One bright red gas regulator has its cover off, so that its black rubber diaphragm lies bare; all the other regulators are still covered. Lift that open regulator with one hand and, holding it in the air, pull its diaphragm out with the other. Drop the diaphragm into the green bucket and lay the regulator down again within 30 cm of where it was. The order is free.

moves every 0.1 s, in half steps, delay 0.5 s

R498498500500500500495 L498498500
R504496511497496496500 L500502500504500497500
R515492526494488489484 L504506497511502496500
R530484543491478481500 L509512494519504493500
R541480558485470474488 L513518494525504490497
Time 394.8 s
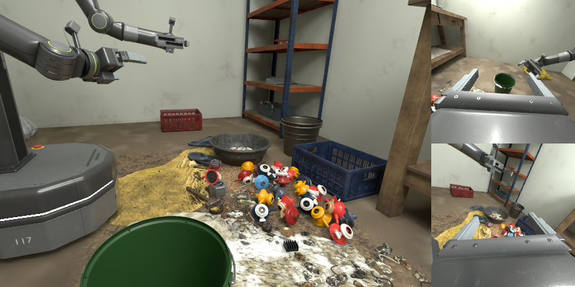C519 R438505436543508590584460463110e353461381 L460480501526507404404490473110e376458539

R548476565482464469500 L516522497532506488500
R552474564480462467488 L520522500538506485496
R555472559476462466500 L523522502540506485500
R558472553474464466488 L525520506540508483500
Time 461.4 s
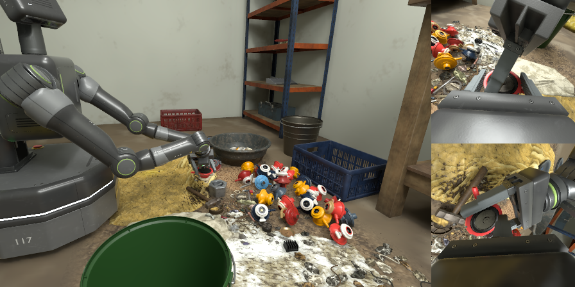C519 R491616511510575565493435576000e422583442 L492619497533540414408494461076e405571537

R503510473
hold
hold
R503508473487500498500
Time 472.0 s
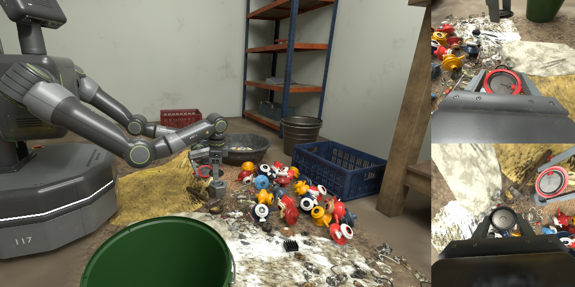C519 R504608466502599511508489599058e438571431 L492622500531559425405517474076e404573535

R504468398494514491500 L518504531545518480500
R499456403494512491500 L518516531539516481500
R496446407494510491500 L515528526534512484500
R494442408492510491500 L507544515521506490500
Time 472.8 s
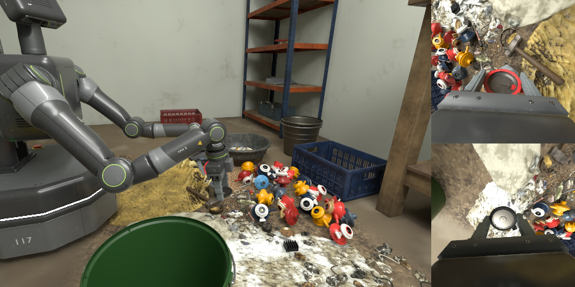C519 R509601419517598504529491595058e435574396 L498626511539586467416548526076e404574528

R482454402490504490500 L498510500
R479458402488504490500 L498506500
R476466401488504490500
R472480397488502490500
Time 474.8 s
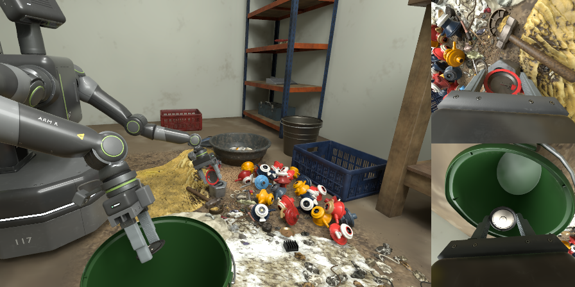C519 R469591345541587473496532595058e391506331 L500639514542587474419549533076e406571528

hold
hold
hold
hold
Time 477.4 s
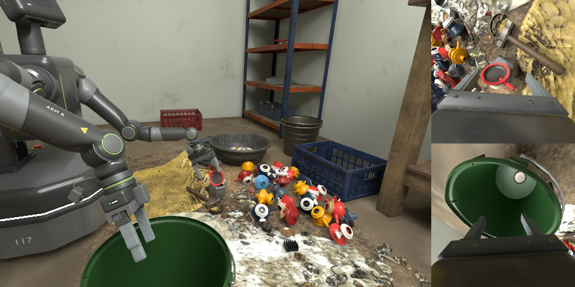C519 R467591347539588473493532595079e395497334 L495630516542587474419549533104e399578528

hold
L500498500
hold
hold
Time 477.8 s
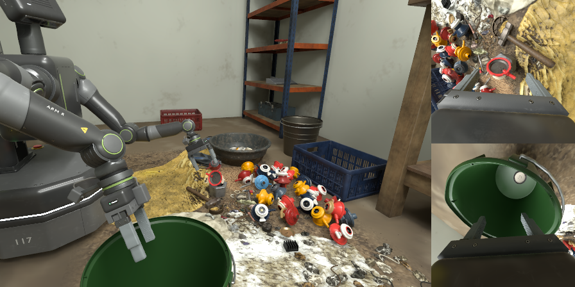C519 R467591347539588473493532595079e395496334 L492622519542587475419549533104e396582529

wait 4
R498492498e498498498 L500496500
R498480498e498488498 L500484500e500484500
R496466499e498470498 L500468500e500468500
R496452499e505450505 L500454500e502458500
R496442499e507444505 L500446500e502454500
R496442499e503452504 L500446500e502454502
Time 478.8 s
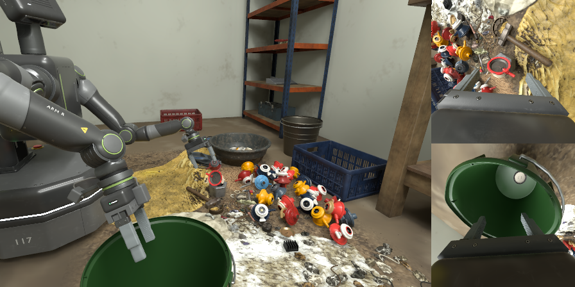C519 R467591347539588473493532595079e396496335 L490619519542587474419548533104e395582529

R496446499502498500500e500456500 L500450500e502456500
R494448499e500456500 L500454500e500456500
R494450499e500456500 L498456500e500456500
R493452497e500456500 L498456500e500458500
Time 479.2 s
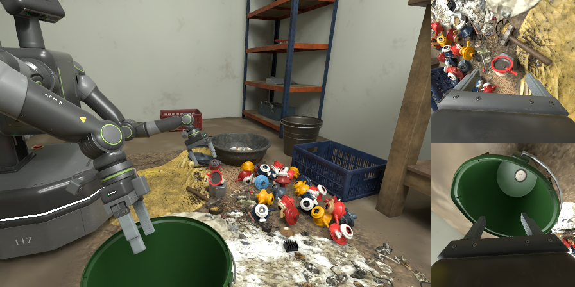C519 R467586347539588473493532595079e396490335 L490614519542587474419549533104e395576529

R493458497e498462498 L500464500e500458500
R493472497e491482494 L500478500e500468500
Re493498495
L498498500
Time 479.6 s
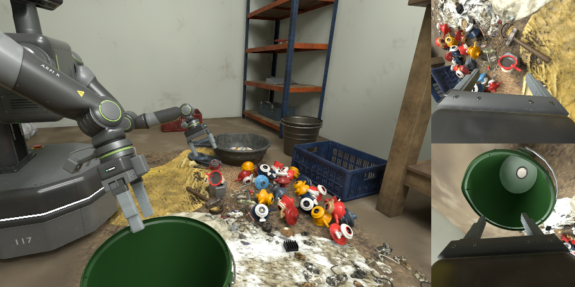C519 R467574347538588473493532594079e396479335 L490602519542587474419549533104e396566529

hold
hold
hold
hold
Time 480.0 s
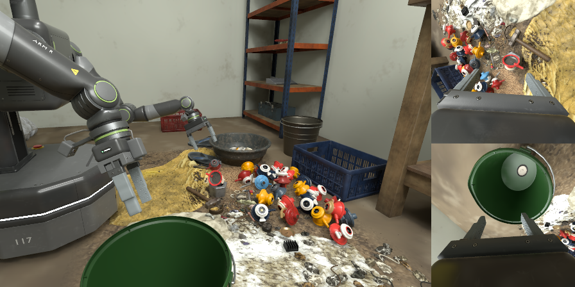C519 R467566347539588474493532595079e395471334 L491594519542587474419549533104e395557529

hold
hold
hold
hold
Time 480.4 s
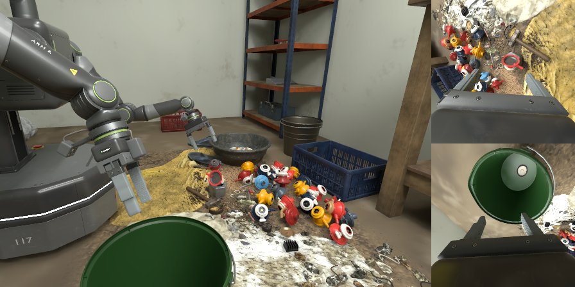C519 R467566347539588474493531595079e395471334 L490594519542587474419548533104e395557529

hold
hold
hold
hold
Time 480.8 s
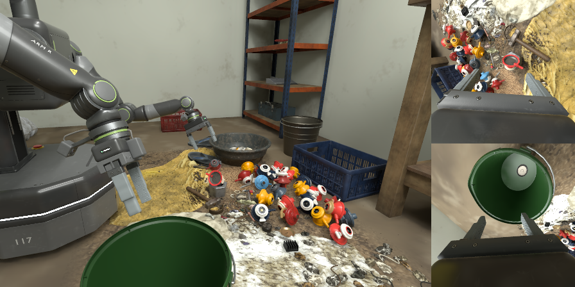C519 R467566347539588474493531595079e395471334 L490594519542587474419548533104e395557529

hold
hold
hold
hold
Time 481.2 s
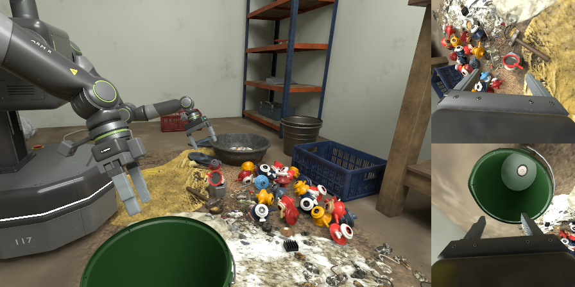C519 R467566347539588474493531595079e395471334 L490594519542587474419548533104e395557529

done
